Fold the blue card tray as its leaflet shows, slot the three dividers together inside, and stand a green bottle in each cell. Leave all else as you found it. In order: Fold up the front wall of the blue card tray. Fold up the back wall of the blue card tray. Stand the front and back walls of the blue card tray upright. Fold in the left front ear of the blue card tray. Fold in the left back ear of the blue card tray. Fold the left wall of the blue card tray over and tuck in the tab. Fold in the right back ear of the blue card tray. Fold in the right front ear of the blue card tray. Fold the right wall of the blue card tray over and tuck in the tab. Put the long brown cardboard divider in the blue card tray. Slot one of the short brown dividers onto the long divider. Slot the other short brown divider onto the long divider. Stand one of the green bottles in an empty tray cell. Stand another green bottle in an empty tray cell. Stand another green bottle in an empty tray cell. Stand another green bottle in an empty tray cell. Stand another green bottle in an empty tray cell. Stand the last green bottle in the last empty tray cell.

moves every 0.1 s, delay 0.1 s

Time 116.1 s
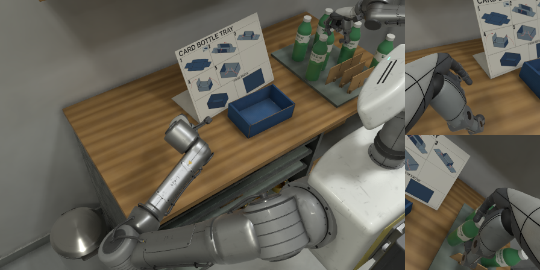C549 R627709550500600500444500583024t515522622i517579623m507547580r489544571e703640467 L499745463542587528554500416042t512490631i516409632m506453580r489457571e460720345

B498442499
B498448499
B498457500
B499466500
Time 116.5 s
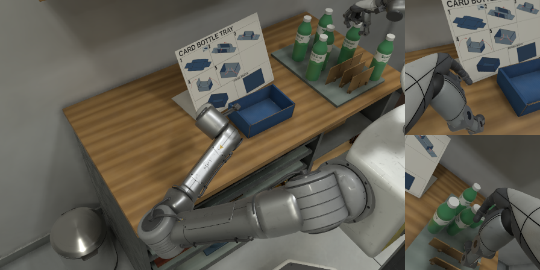C549 R650709564500600500444500583024t515522622i517579623m507547580r489544571e723640480 L522745477542587527554500416042t512490631i516409632m506453580r489457571e480720358

B499478500
B500490500
hold
hold
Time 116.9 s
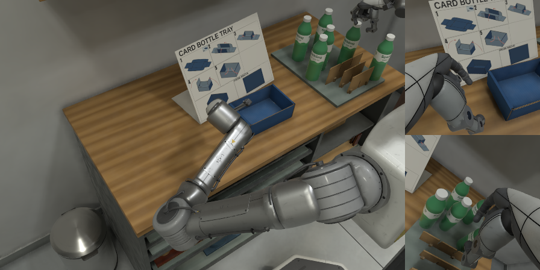C549 R657709568500600500444500583024t515522622i517579623m507547580r489544571e732640485 L528745481542587527555500416042t512490631i516409632m506453580r489457571e489719363

hold
hold
hold
hold
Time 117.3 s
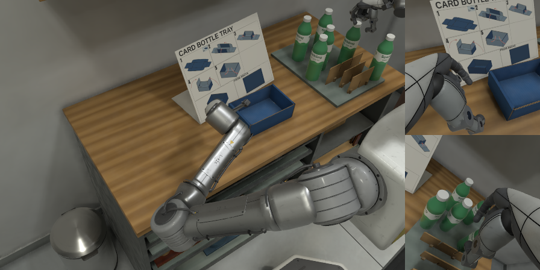C549 R656709568500600500444500583024t515522622i517579623m507547580r489544571e732640485 L528745481542587527554500416042t512490631i516409632m506453580r489457571e489720363

hold
hold
hold
hold
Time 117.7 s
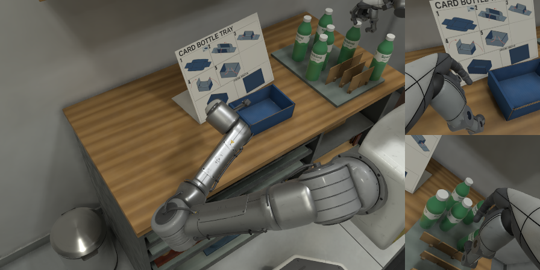C549 R656709568500600500444500583024t515522622i517579623m507547580r489544571e732640485 L528745481542587527554500416042t512490631i516409632m506453580r489457571e489720363

Ri500501502
Rt499495505i500508507m499501510
Rt496485511i502520512m498508531
Rt495474511i506527510m499536550
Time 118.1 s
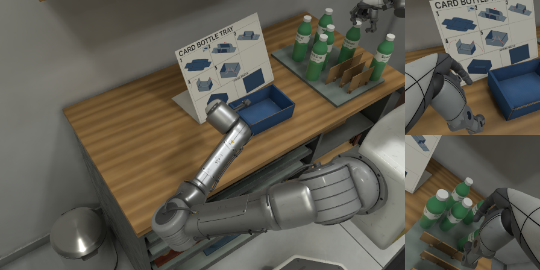C549 R656709568500600500444500583030t514519625i517585628m506547586r489544571e732640485 L528745481542587527554500416042t512490631i516409632m506453580r489457571e489720363

Rt495474505i507520504m500560542
Ri506508501m500555523
Ri504504499m502532504
Rt500497499m501512500
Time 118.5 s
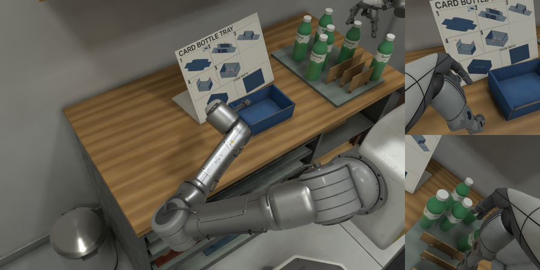C549 R656709568500600500444500583098t509492633i524608636m505606636r489544571e732640485 L528745481542587527554500416042t512490631i516409632m506453580r489457571e489720363

hold
R500504499t501505501i500498500m501496500 Lt501498497i500503497
R501515502t501509501i500494500m500491500 Lt502494493i500506493
R501524505t502512501i500491500m500488500 Lt502491492i500509492
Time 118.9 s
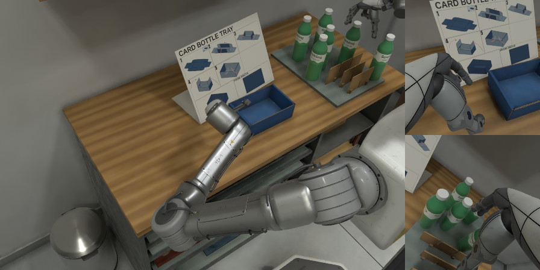C549 R656710568500600500444500583100t509493633i525610636m507609635r489544571e732640485 L528745481542587527554500416040t513488630i516411631m506453580r489457571e489720363

R501528506t502511500i500490500m500489500 Lt502490494i500509494
R501529506t502510500i500490500m500489500 Lt502491497i501510497
R502529505t502510500i500490500m500489500 Li501510500
R502529505t502510500i500489500m500489500 Lt501496500i501505500
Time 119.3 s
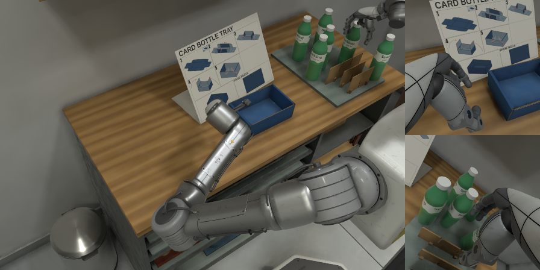C549 R657723572500600500444500583073t511507634i525597635m507595635r489544571e730644489 L528745481542587527554500416022t515477622i517423623m506453580r489457571e489720363

R502529505t502511500i500489500m500489500 Lt501497500i501505500
R501528504t502510500i500489500m500489500 Lt501496500i501504500
R501526503t502509500i500489500m500489500 Li500504500
R501524502t501509500i500489500m500489500 Lt501495500
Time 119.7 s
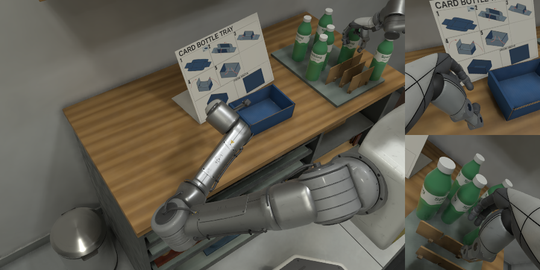C549 R657735574500600500444500583046t513520634i525583635m507581635r489544571e728650492 L528745481542587527554500416015t516472622i518430624m506453580r489457571e489720363

R501522500t501509500i500489500m500495500 Lt500499500
R500521499t501509500i500495500m500495500 Lt500496499i501505498
R500520498t500503500i500495500m500496500 Lt500499500i500501500
R500516498t500503500i500497500 Lt500498500i500502500
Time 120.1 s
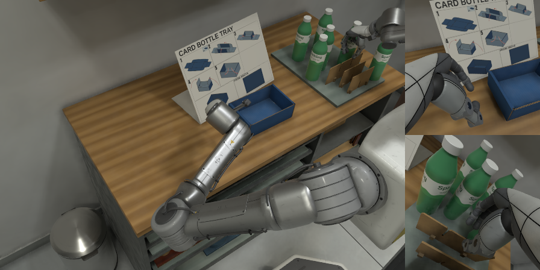C549 R658744575500600500444500583027t515529634i525572636m507573635r489544571e726655494 L528745481542587527554500416011t516470622i518431624m507453580r489457571e489720363

Rt500504499i500496499m500497499r500500499 Li499498501
Rt500499500i500499500m500499500r500499500
Rt500501500i500499500m500499500r500499500 Li500499500
Rt500506499i500497500m500497499r500500499
R500503499t500502500i500498500m500497500r500501500
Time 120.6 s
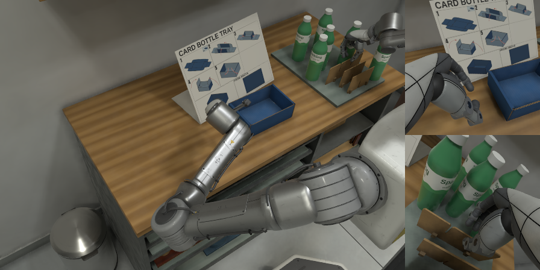C549 R658748575500600500444500583021t515531634i525569635m506569635r489543571e726658495 L528745481542587527554500416009t517468622i518431624m507453580r489457571e489720363

R500513500t500503500i500495500m500496500
R500518500t500501501i500496500m500496501r500500501e492510507
R500515499t500503501i500495500m500496500e493509506
R500508499t501503500i500495500m500495500
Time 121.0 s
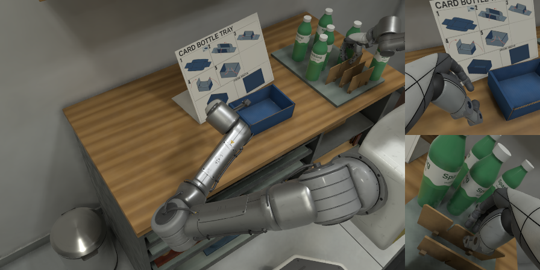C549 R658752575500600500444500583014t516535634i525565635m506565635r489544571e724660496 L528745481542587527554500416009t517468622i518431624m507453580r489457571e489720363

R500503498t501505500i500495500m500495500
Rt501505500i500495500m500495500
Ri500495500m500495500
Rt501505500
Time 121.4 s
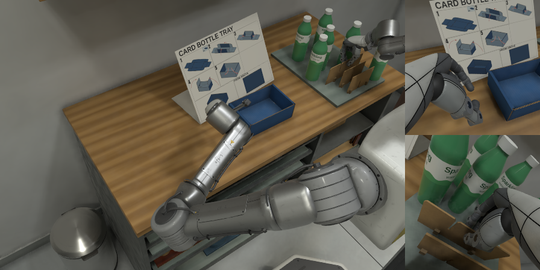C549 R658755575500600500444500583002t517540634i526558636m506558636r489543571e724662496 L528745481542587527554500416009t517468622i518431624m507453580r489457571e489720363

Rt501507497i499497498m500497498r500500499
Rt501515494i498495497m500495496r500500497
R499495498t502520492i498492496m499492495
R499486498t502519492i498491496r500500497
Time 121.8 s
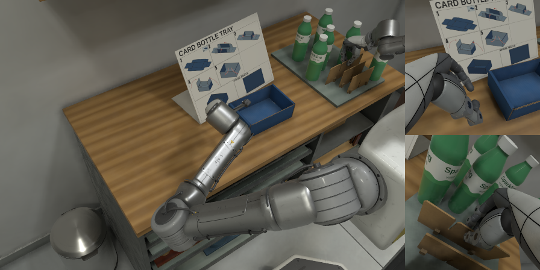C549 R658755575500600500444500583000t517542634i525557635m507557635r489543570e724662496 L528745481542587527554500416009t517468622i518431624m507453580r489457571e489720363

R500475498t501518493m499491495r500500497
R500465498t501518493r500500497
R500458498t501517493r500500497
R499451498t501517493r500501497
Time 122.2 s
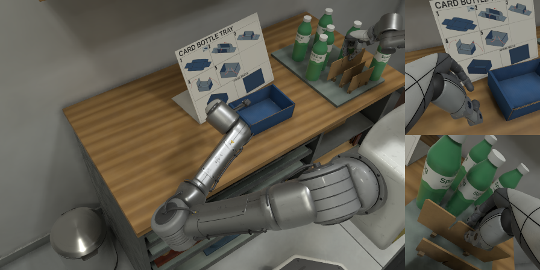C549 R658747575500600500444500583000t517543634i526557635m506557635r489543566e726656495 L528745481542587527554500416009t517468622i518431624m507453580r489457571e489720363

R493451495t501517493r500501497
R481455487499500500500t501518493m499492496r500501497
R468464479499500501500t501518493
R458474474t501517493r500501498
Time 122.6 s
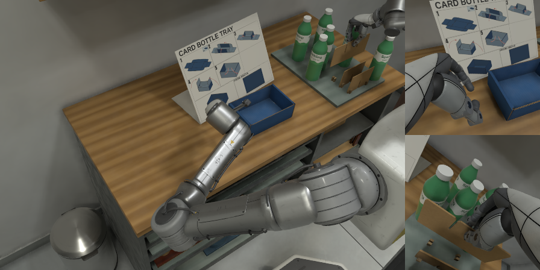C549 R655728573500600500444500583000t517543634i526557635m506557635r489545563e728648491 L528745481542587527554500416009t517468622i518431624m507453580r489457571e489720363

R453481471499501501500t501517493e487499511
R451485469t501517493r500501499
R450487469499500501500t501517493r500501499
R451490469499500501500t501517493
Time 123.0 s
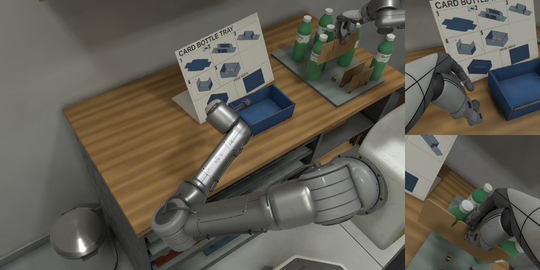C549 R636719562499600499445500584000t517543633i526557635m506556635r489546561e724647494 L528745481542587527554500416009t517468622i518431624m507453580r489457571e489720363

R451492469499500501500t501517493
R451493468499500501500t501517493
R450494468499500502500t500517493e468509521
R450496468t500517493e466508521
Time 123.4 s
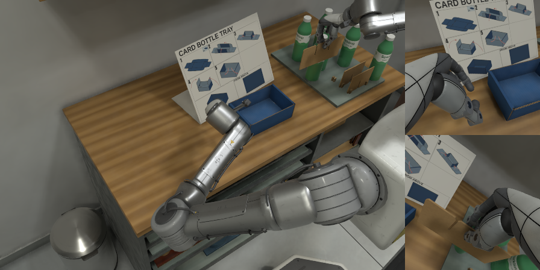C549 R616716549497600498446500584000t517543633i526557635m506556635r489546560e716650501 L528745481542587527554500416009t517468622i518431624m507453580r489457571e489720364

R450498469499500501500t500517493e462509521
R450500469499500501500t500517493
R450501468t500517493
R451503468500500501500t500517493
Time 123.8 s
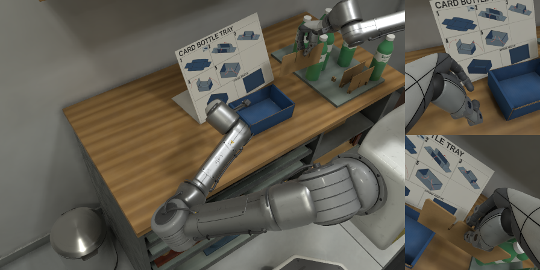C549 R597715538496600497446500584000t517543633i526557635m506556634r489546560e700654509 L528746481542587527554500416009t517468622i518431624m507453580r489457571e489720364

R451508469500500502500t500517493
R453513470t500517493e450517512
R457520472499500501500t500517493i498490496
R464528477499500501500t500517493
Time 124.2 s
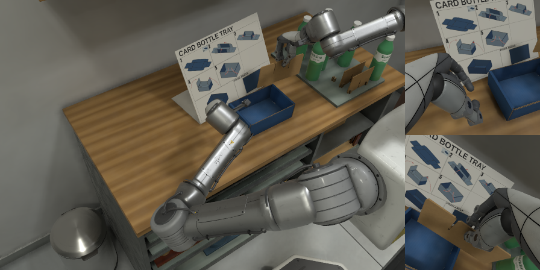C549 R574719524494600496446500584000t517543633i526557635m506556634r489546560e681661515 L528745481542587527555500416009t517468622i518431624m507453580r489457571e489720363

R475533483t500517493
R488531491t500518493
R497522496t499518494
R501512499500501501500t499518493
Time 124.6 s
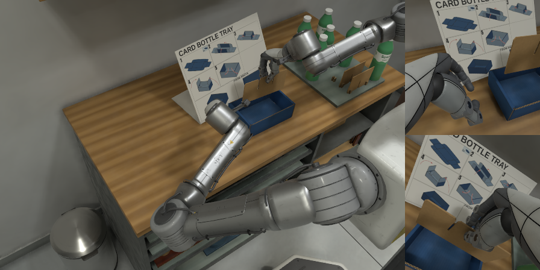C549 R563731517494600495446501584000t517542633i526556635m506556634r489546560e668671516 L527746481542587527554500416009t517468622i518431624m507453580r489457571e489720363

Rt499518493
R501499499t499518493
Rt499518493
Rt499518493
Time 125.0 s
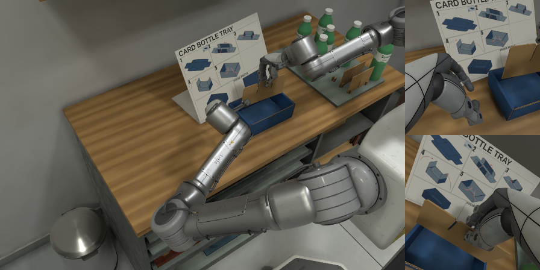C549 R562734517493600495447500585000t517542634i526556635m506556635r489546560e667674516 L528745481542587527554500416009t517468622i518431624m507453580r489457571e489720363

Rt499518493
R502499500t499518493
R502499501t499518493
Rt499518493
Rt499518493
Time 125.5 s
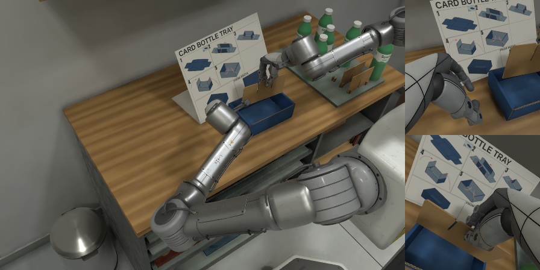C549 R563734517493600495447500585000t517542634i526556635m506556635r489546560e668674516 L528745481542587527554500416009t517468622i518431624m507453580r489457571e489720363

Rt499518493
R501500499t499518493
R502504498502500502500t499518493i496490496
R503508497505499503500t499518493e503509499
R503511497t499518493i497490496e502509499
R502513499502499501500t499518494e501508499
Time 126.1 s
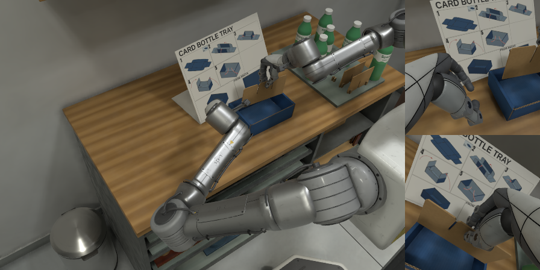C549 R563736517491600497447498585000t517542634i525557635m506556635r489546560e669675516 L527745481542587527554500416009t517468622i518431624m507453580r489457571e489720363

R503511500t499518494e502507499
R504506501t498518493
R504505501t498518493
R501508500501501499500t498518493 L501499500
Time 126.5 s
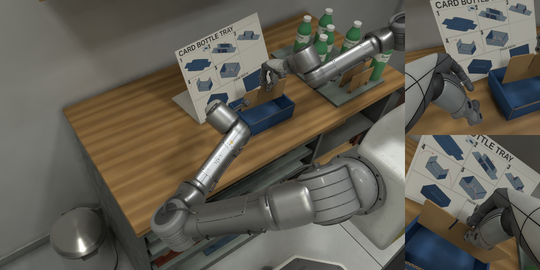C549 R564741517490599500446495584000t517542634i526557635m506556635r489546560e670678516 L528746481542587527554500416009t517468622i518431624m507453580r489457571e489720363

R498513498502500497500t498517493 L506501508501500499500
R496517496503500495500t498517493 L512504518502500497500
R497521497503500495500t498517493 L518507528503501495500
R497523497503500497500t498518493 L521508533503501494500
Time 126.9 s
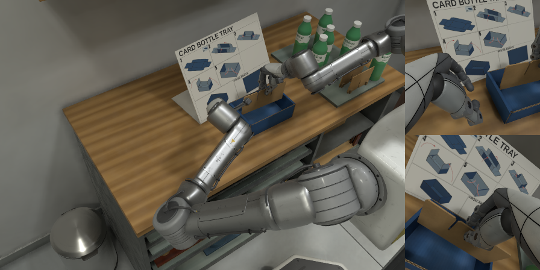C549 R564746517494600502446495584000t517542634i526557635m506556635r489546560e667681515 L530746485544585528554500416009t517468622i518431624m507453580r489457571e491722367

R499524498t498518493m501493497 L523509534504500495500
R500522498t498518493e495512497 L522509532504500495500
R501517499500500500500t498517493e496508498 L520512525503500496500
R501510499t498517493 L516514517502500498500
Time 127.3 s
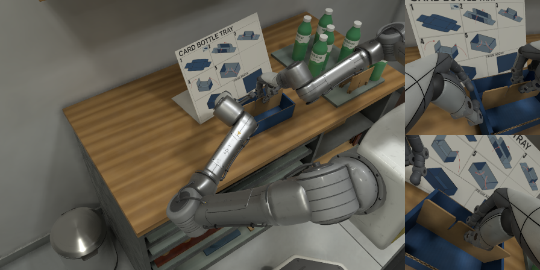C549 R563756517497600505446494584000t517543634i526556635m507557635r489546560e664687514 L539750499551580532553500415009t517468622i518431624m507453580r489457571e499728378

Rt498517493 L514517510
R500500499t498517493 L512517507
R500500499t498517493 L508512503
Rt498517494 L503505500
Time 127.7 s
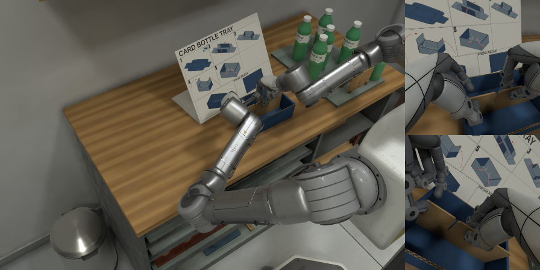C549 R563759517497600505446494584000t517542634i526556635m508557635r489546560e663689514 L545757505552579533553500415009t517468622i518431624m507453580r489457571e505732383

Rt498517494 L501500499
Rt498517494
Rt498515494i498492496m499494497 Lt500499500i500501500
Rt499506498i499497499m499498499 Lt500496500i500505500
R500499499t500499500i500501500m500501500 Lt501496500
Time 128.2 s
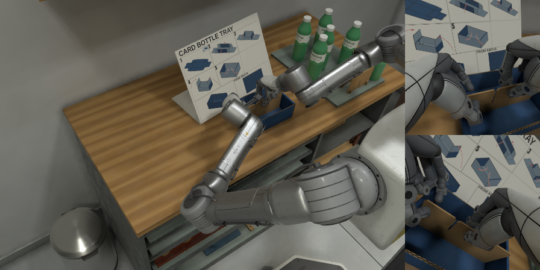C549 R563759517497600505446494584000t517542634i526556635m508557635r489546560e663689514 L545758505552579533553500415009t517468622i518431624m507453580r489457571e506733383

R500498499 Lt501495500i501505500
R501497499t500499500i500501500 Lt500499500i500502499
R501489499m500501500 Lt500494498i501507497m500500499r500500499
R501480499t500498500i500502500m500502500 Lt500498500i500502500m500500501r500500501
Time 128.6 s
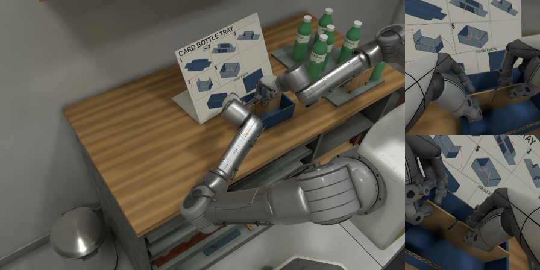C549 R563758517497600505446494584001t517540634i526558635m508558635r489546560e663688514 L545758505552579533553500415002t517463622i519436624m507453580r489457571e506734383

R507474502t499494500i500507500m500507500r500499502 Lt500497499i500503499m500499500r499500500
R516472507t498490500i500510500m500510500r500499506 Lt500502501i500498501m500499501r500500501
R530474514t499493500r500499507e530475503 Lt500501501i500499501
R541478519499500499500t500497500i500505500m499505500r500499506 Lt500500501m500500501
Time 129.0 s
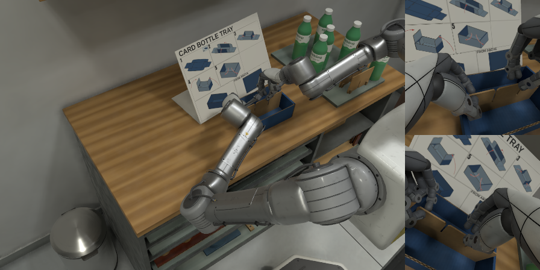C549 R566749518497600505446494584013t516535634i526564635m508564635r489545562e667683515 L545758505552579533553500415000t518460621i519439623m507453579r489457571e506733383

R549483522r500499505
R550487523r500499504
R550489524r500499503e548479490
R550490524499500499500e547477487
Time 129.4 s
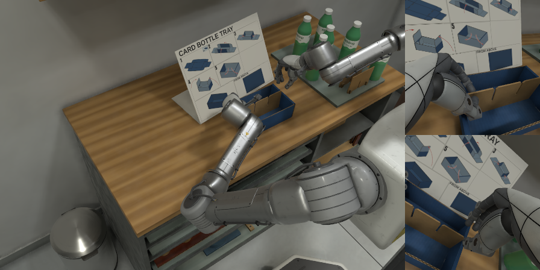C549 R584742527497600504446495584021t515532634i526569635m507569635r489544570e687673514 L546758505552579533553500415000t518460622i519437624m507453580r489457571e506733383

R550491524e544476485 L500499499e500499503
R550492523499499500500 Le497497503
R551494523
R550494524499500499500
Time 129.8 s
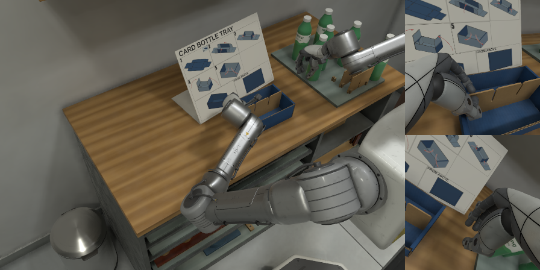C549 R605739538498600503445496583021t515532634i526569635m507569635r489543571e706663507 L546759505552579533553500415000t518460622i519437624m507453580r489457571e506733383

R550494524
R550494524
R551496523
R551497524499500499500
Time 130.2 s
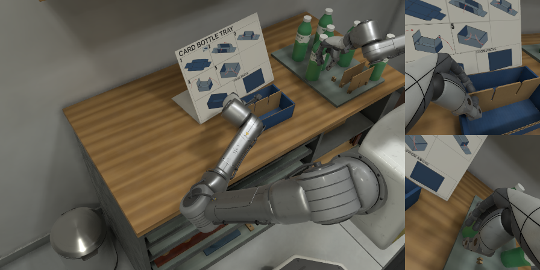C549 R624737547498600502445498583021t515532634i526569635m507569635r489543571e721655498 L546758505552579533553500415000t518460622i519437624m507453580r489457571e506733383

R550498523
R550499524e513486486
R550501523e509488489
R549503523500500500500
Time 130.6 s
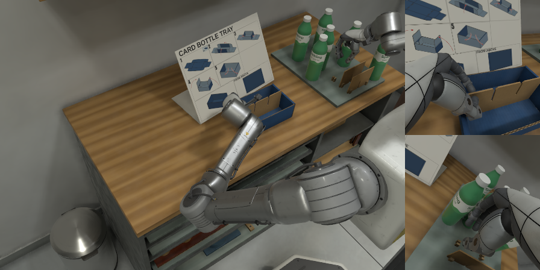C549 R648736559499600501445499583021t515532634i526569635m507569635r489543571e729649491 L546758505552579533553500415000t518460622i519437624m507453580r489457571e506733383

R546510521
R542517519500500499500
R527523512
R512526505500500499500
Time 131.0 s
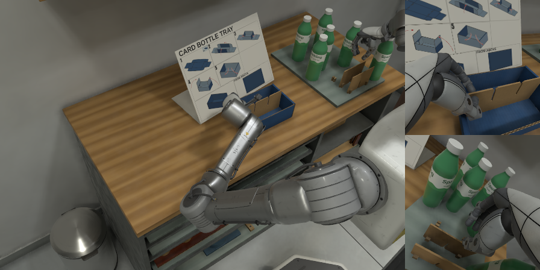C549 R667741568499600500444499583021t515532634i526569635m507569635r489543571e732647488 L546758505552579533553500415000t518460622i519437624m507453580r489457571e506733383

R502519500
hold
R499499498
hold
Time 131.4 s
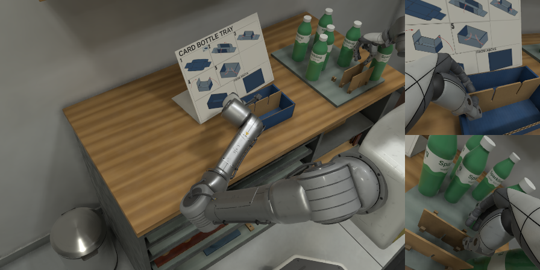C549 R670749570500600500444500583021t515532634i526569635m507569635r489543571e731651490 L546758506552579533553500415000t518460622i519437624m507453580r489457571e506733383

hold
hold
R499499498
hold
R499499497
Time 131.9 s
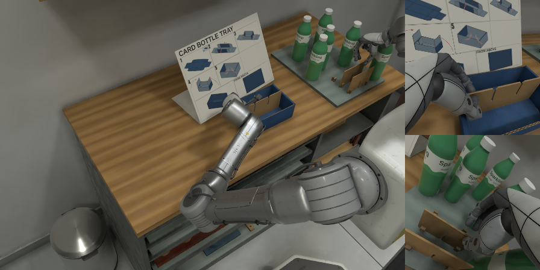C549 R670748570500600500444500583021t515532634i526569635m507569635r489543571e731651489 L546758505552579533553500415000t518460622i519437624m507453580r489457571e506733383

hold
hold
hold
R499508498t500502500i500498500m500497500
R498516497t501504500i500496500m500495500
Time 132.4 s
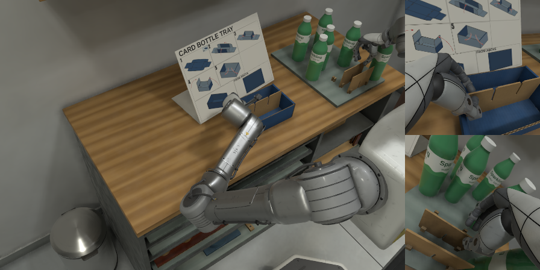C549 R670749570500600500444500583021t515532634i526569635m507569635r489543571e731651489 L546758505552579533553500415000t518460622i519437624m507453580r489457571e506733383

R498517497i500496500m500495500
R499512498t501504500i500495500m500495500
Rt501503500i500495500m500495500
Rt501503500i500495500m500495500
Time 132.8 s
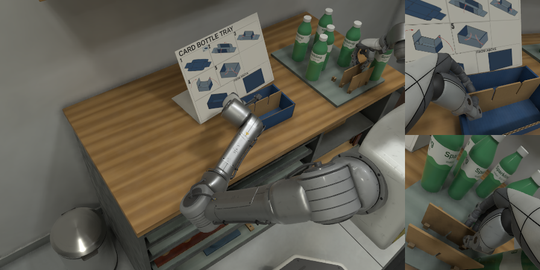C549 R669755569500600500444500583012t516536634i526565635m507564635r489543571e730655491 L546758506552579533553500415000t518460622i519437624m507453580r489457571e506733383

Rt501503500i500495500m500495500
R500499498t501503500i500495500m500495500
Rt501503500i500495500m500496500
Rt501504501m500499500
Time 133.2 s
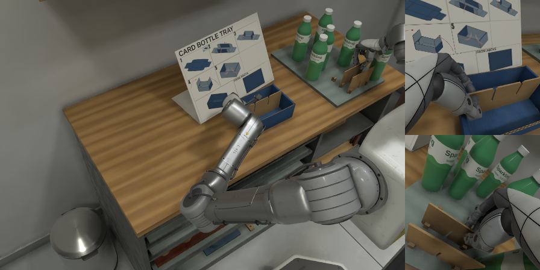C549 R669755569500600500444500583002t517540634i526559636m507558636r489543571e730656491 L546758505552579533553500415000t518460622i519437624m507453580r489457571e506733383

Rt500506498i499497499m500497498r500500499
Rt501513495i498495497m499494496r500500497
Rt502519492i497491496m499490495
Rt502518492m499491495r500500497
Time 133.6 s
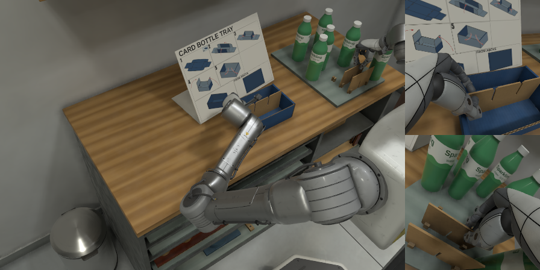C549 R670755569500600500444500583000t517541634i526556635m507556635r489543570e730656491 L546758505552579533553500415000t518460622i519437624m507453580r489457571e506733383

Rt502518493m499490496r500500497
Rt501518493r500500497
Rt501518493r500500497
R500497498t501519493m500491495r500501497
